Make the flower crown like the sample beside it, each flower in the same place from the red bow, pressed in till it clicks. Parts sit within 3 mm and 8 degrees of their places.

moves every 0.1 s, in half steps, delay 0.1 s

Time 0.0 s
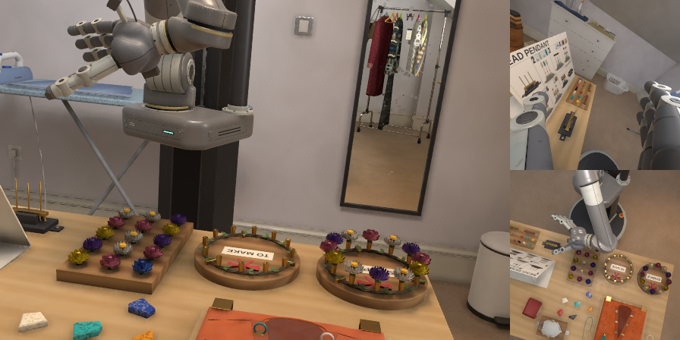C516 R416522494407534515499458591152t500408676i530590678m500590678r470590678e442446558

hold
Ri500503499r500503499
Ri500513494r500513494
Ri500520490r500520490
Ri500528482r500528482
Ri500522485r500522485
Ri500515489r500515489
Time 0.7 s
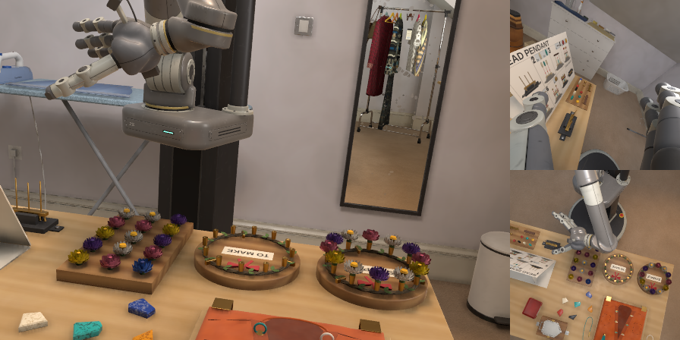C516 R416522494407534515499458591152t500407676i530617663m500590678r470617663e442446558

Ri500508494r500508494
hold
Rt500501500m500499500
R500500500502498498500t500509500m500491500
R502502500505496497500t500512500m500488500
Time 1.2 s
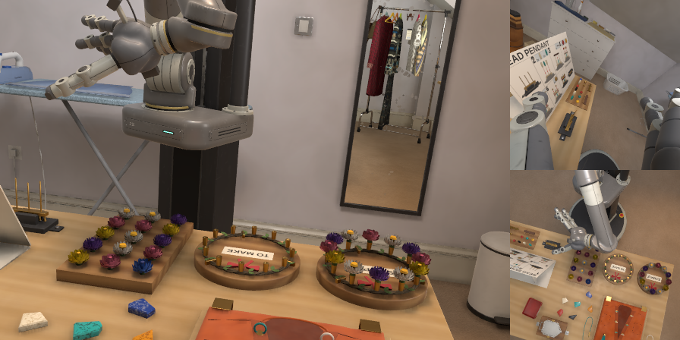C516 R416522494407534514499458591152t500408676i530624658m500589678r470624658e442446558

R504504501509492493500t500511500m500489500
R504506499516486488500t500509499m500490499
R506508499523480483500t500508499m500489499
R508512499527476478500t500507500m500489500
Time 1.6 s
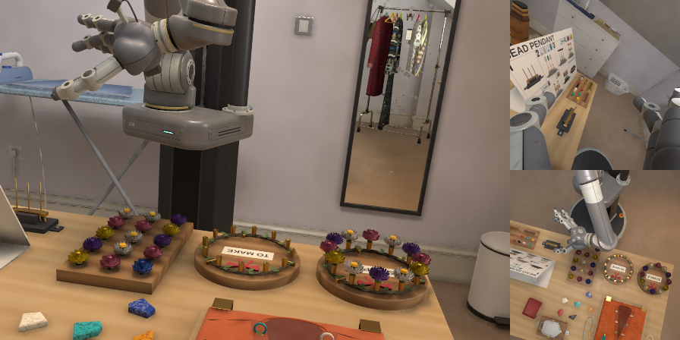C516 R417523493409541509485448584126t500423676i530623658m500572678r470623658e441444562

R510514497528474476500t500507500m500488500
R513518496528472476500t500507500m500488500
R515520494526470475500t500507500m500488500
R517522494524470475500t500508500m500488500
